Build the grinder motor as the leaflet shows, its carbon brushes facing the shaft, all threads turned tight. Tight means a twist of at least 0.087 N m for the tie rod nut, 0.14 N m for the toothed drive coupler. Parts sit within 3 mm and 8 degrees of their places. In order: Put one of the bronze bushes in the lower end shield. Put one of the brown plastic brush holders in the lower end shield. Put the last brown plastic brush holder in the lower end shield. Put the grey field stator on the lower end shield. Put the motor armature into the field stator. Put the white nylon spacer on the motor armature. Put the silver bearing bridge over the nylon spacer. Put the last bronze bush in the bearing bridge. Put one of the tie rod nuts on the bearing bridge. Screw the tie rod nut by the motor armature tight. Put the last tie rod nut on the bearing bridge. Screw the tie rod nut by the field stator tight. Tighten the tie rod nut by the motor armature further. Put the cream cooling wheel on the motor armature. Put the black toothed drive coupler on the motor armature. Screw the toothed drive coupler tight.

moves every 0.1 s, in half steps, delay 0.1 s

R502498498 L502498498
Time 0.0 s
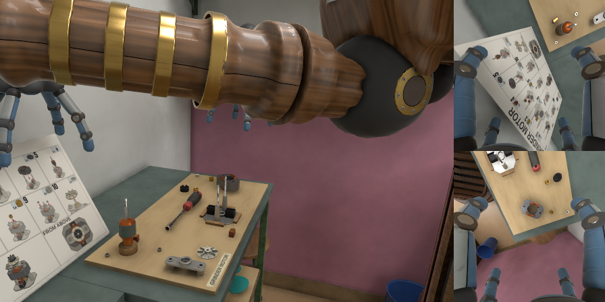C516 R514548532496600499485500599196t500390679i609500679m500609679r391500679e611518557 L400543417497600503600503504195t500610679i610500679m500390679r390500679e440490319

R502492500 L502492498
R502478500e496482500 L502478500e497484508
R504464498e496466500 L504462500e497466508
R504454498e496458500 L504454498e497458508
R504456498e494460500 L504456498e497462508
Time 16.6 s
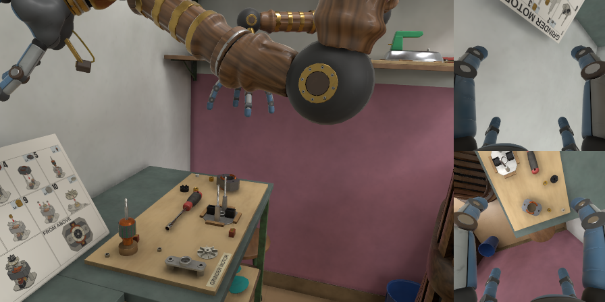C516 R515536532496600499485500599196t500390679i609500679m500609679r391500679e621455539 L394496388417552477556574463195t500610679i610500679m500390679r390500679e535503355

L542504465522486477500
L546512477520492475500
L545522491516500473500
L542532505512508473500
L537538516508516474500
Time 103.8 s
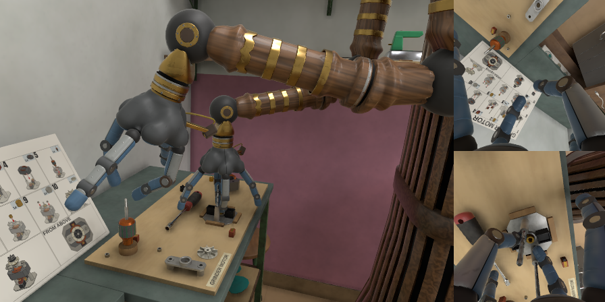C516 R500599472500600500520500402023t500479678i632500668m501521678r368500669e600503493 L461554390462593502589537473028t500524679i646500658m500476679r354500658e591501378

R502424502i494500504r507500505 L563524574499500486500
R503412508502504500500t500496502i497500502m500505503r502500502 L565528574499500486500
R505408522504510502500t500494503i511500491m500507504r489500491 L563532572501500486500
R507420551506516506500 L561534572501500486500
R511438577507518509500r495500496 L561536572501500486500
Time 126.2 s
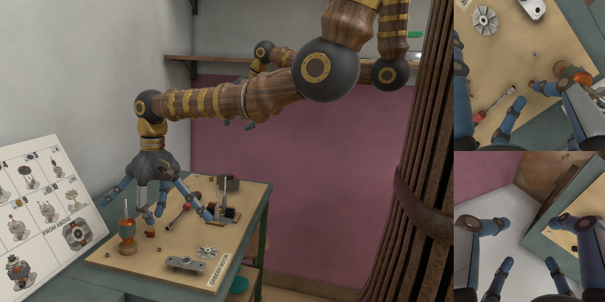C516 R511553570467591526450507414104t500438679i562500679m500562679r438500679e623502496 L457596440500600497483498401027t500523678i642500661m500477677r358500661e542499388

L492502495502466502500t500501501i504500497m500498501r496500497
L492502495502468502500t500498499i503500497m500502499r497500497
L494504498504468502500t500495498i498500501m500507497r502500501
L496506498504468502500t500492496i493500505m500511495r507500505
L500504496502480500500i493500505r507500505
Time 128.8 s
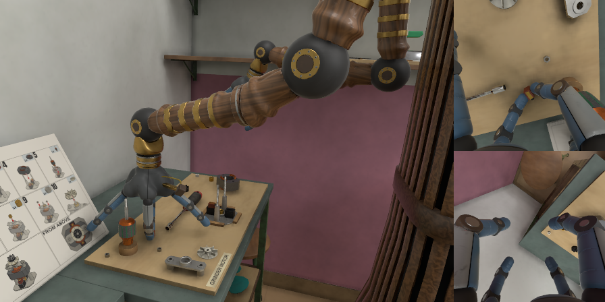C516 R511553570467591526450507414104t500438679i562500679m500562679r438500679e623502496 L455606440499600500516500401012t500515679i646500657m500484680r354500658e539498390

Lt500497498i499500501m500505497
Lt500494495i496500504m500510493r504500504
Lt500490493i493500506m500515490r507500506
Li492500506r508500506
Li492500506r508500506
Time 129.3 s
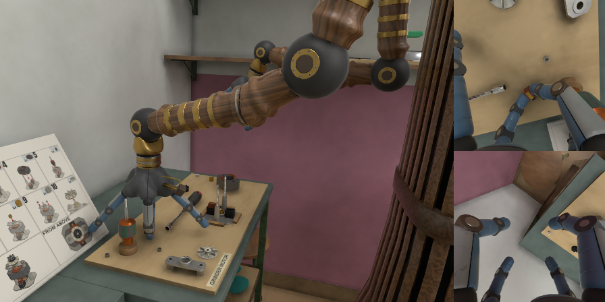C516 R511553570467591526450507414104t500438679i562500679m500562679r438500679e623502496 L455607440500600500516500401009t500514678i639500663m499486678r361500663e539498390

Li492500506r508500506
Li492500505m502514492r508500505
Li492500505r508500505
L502496498i492500505r508500505
L502482498i492500505r508500505
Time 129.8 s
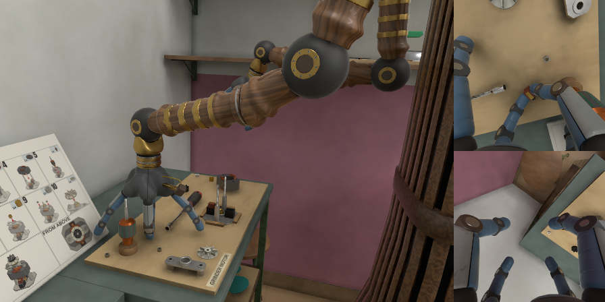C516 R511553570467591526450507414104t500438679i562500679m500562679r438500679e623502496 L455606440499600500516500401009t500514678i627500671m499486678r373500671e539498390

L502466498i491500505r508500504
L504448500500502500500i492500504
L510436505500504500500i494500503r504500502
L523426512500506500500i496500502r504500502
L535420518500506500500
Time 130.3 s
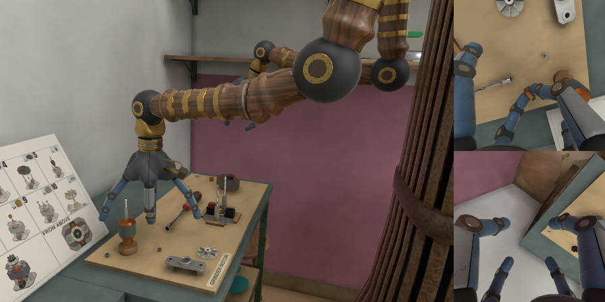C516 R511553570467591526450507414104t500438679i562500679m500562679r438500679e623502496 L457592441499600500513500401009t500514678i617500677m499486678r382500676e545500388

L548424525500506500500
L560430534498508498500
L572444541498510498500
L579456543500510498500
L583470545500510498500
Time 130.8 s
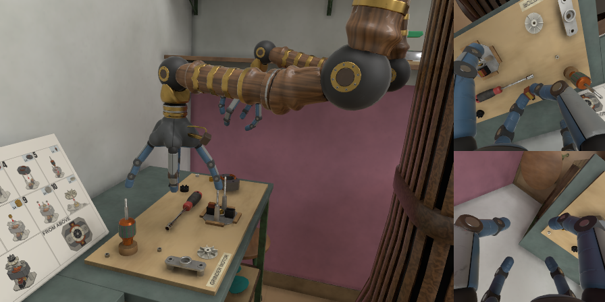C516 R511553570467591526450507414104t500438679i562500679m500562679r438500679e623502496 L474574451499600500506500400009t500514678i616500677m499486678r384500677e557502386

L585482548500510498500
L589494550500512498500
L587504550500510500500
L585520548500510500500
L577536543500512500500
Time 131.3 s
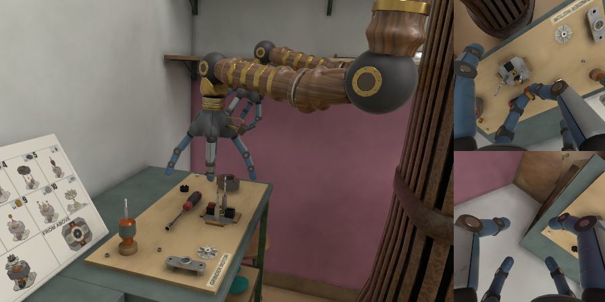C516 R511553570467591526450507414104t500438679i562500679m500562679r438500679e623502497 L497574464499600500496500400009t500514678i616500677m499486678r384500677e566503385

L564556534500510498500
L548572525502508498500
L525574512502506500500
L508568501
L500554496
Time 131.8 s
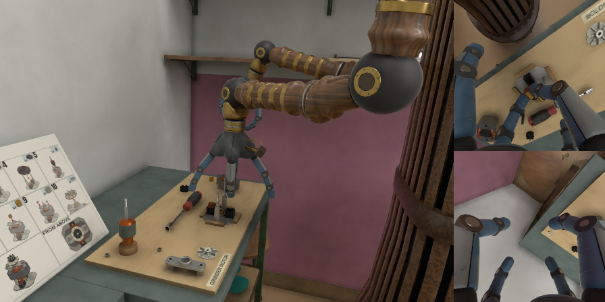C516 R511553570467591526450507414104t500438679i562500679m500562679r438500679e622502497 L507592470499600499489499401009t500514678i616500677m499486678r384500677e566503386

L500542496
L500522498
Lm503513493
hold
hold
